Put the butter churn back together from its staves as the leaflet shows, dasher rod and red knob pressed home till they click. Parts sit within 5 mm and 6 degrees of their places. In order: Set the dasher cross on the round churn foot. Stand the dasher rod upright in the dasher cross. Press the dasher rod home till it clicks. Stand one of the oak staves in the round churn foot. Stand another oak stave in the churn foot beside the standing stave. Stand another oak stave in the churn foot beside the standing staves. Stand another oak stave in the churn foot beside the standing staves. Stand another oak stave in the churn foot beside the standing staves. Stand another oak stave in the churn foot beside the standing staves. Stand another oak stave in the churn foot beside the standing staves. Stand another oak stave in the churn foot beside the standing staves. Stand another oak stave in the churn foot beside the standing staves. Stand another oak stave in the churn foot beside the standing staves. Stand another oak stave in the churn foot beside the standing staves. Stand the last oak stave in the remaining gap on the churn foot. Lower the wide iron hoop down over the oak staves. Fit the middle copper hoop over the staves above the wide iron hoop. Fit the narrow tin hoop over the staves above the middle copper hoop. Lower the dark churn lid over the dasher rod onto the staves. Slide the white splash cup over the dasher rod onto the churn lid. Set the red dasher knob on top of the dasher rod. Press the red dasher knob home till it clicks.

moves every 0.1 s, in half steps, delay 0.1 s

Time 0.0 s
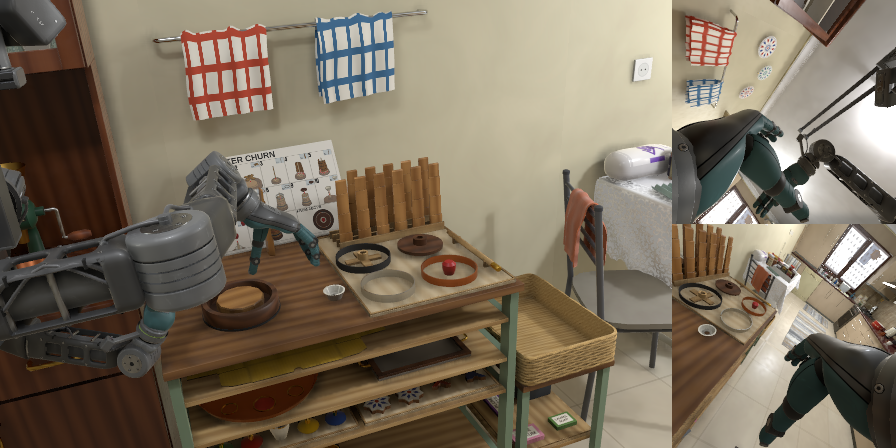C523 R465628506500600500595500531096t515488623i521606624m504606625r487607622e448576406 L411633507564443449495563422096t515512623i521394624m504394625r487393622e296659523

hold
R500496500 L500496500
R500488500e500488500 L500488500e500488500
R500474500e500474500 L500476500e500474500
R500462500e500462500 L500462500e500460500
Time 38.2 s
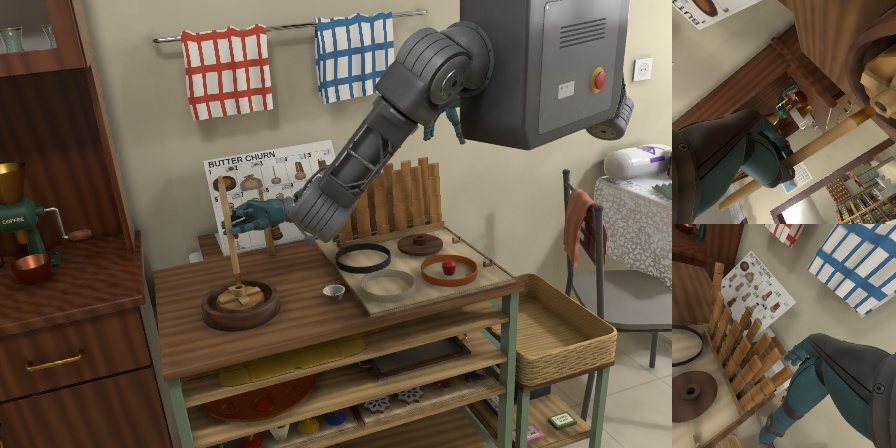C523 R569616667500600500424500565096t515488623i521606624m504606625r487607622e669599629 L426635573434500425575500434010t515468624i524442625m507442625r489457556e486603509

L499506498
L499506498
L499504498
L500504500
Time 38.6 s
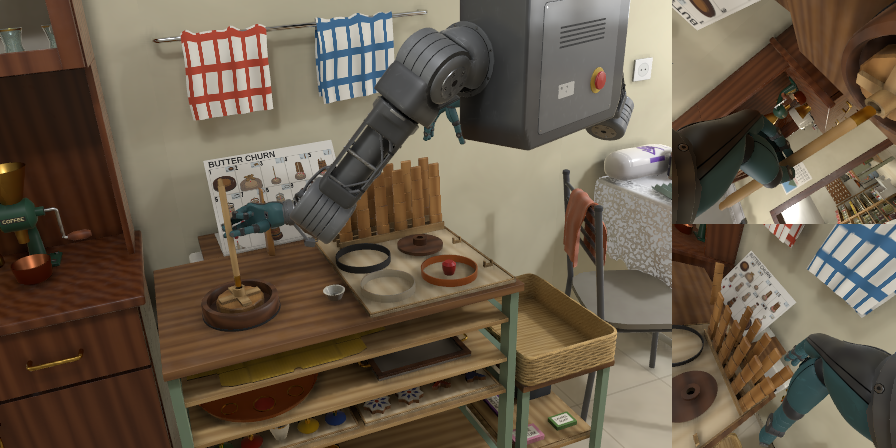C523 R569616667500600500424500565096t515488623i521606624m504606625r487607622e669599629 L426637572433500425575500433010t515468624i524442625m507442625r489457556e486604509

hold
L500502500
L500502500
L500504500
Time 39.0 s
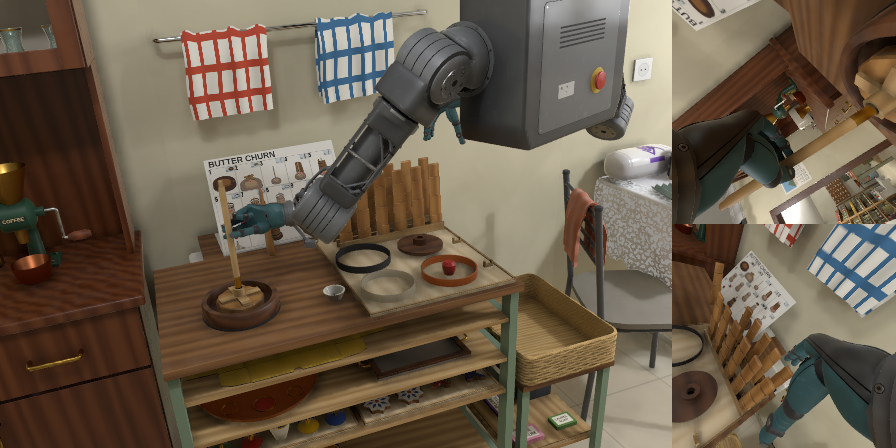C523 R569616667500600500424500565096t515488623i521606624m504606625r487607622e669599629 L426638572433500425575500433010t515468624i524442625m507442625r489457556e487604509

hold
L500502500
L500502500
L500504500
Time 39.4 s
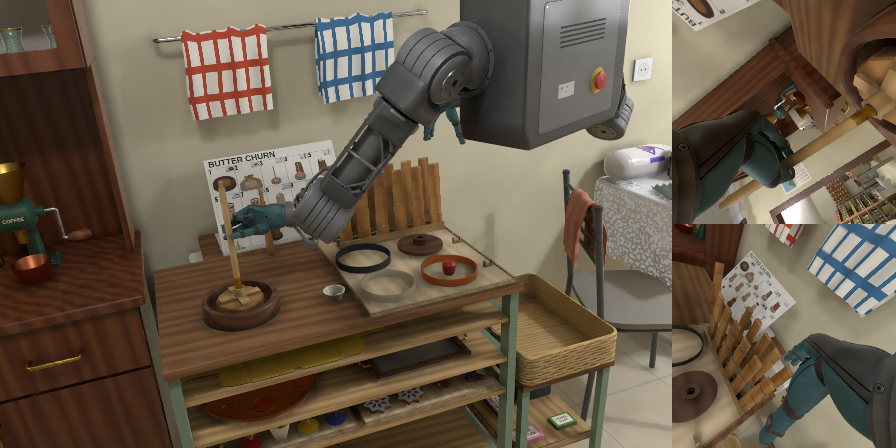C523 R569616667500600500424500565096t515488623i521606624m504606625r487607622e669599629 L426638572434500425575500434010t515468624i524442625m507442625r489457556e487604509

L500504500
L500506500
L500508500
L500510500
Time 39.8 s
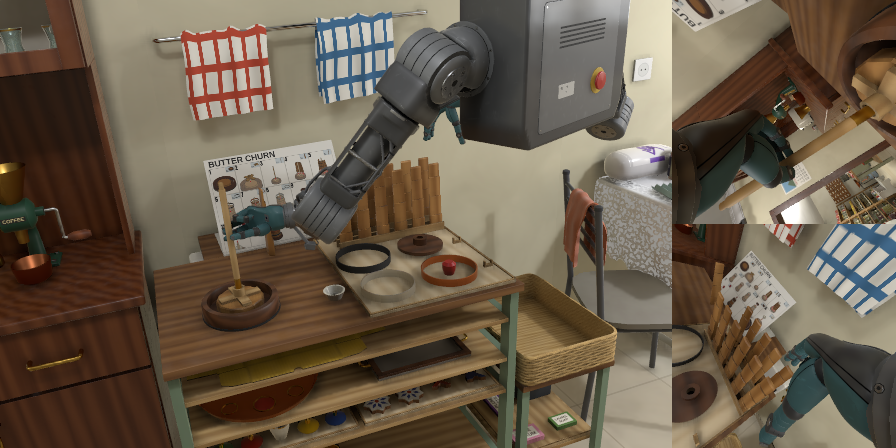C523 R569616667500600500424500565096t515488623i521606624m504606625r487607622e669599629 L426639572434500425575500434010t515468624i524442625m507442625r489457556e487604509

L500510500
L500510500
L500508500
hold
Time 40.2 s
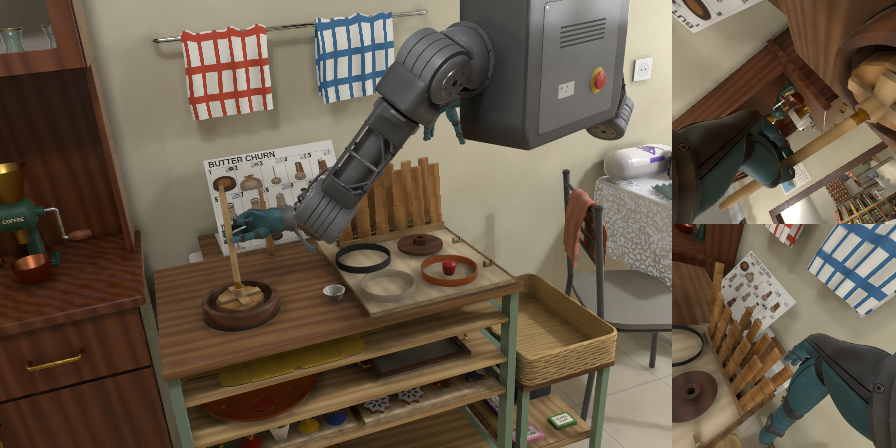C523 R569616667500600500424500565096t515488623i521606624m504606625r487607622e669599629 L426641572434500425575500434010t515468624i524442625m507442625r489457556e488605510

L500502500
hold
Lt502481493i498507497m498512494
hold
L497498499
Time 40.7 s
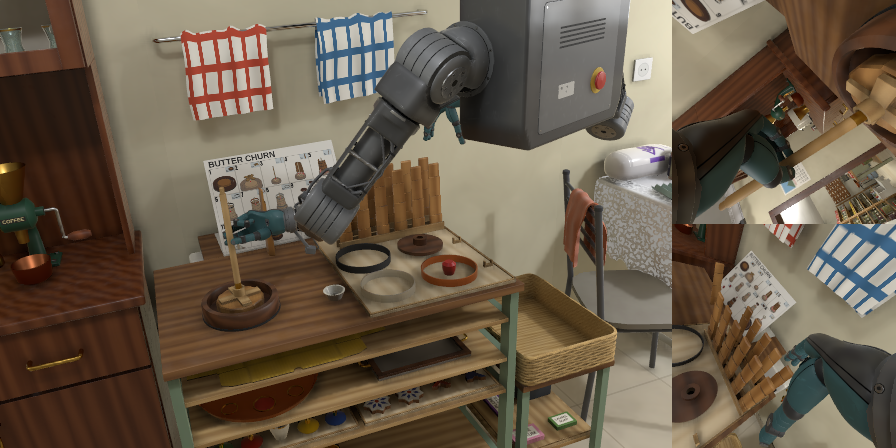C523 R569616667500600500424500565096t515488623i521606624m504606625r487607622e669599629 L426642572433500425575500433010t515468624i524442625m507442625r489457556e488605510

L496498500
L496498500
hold
hold
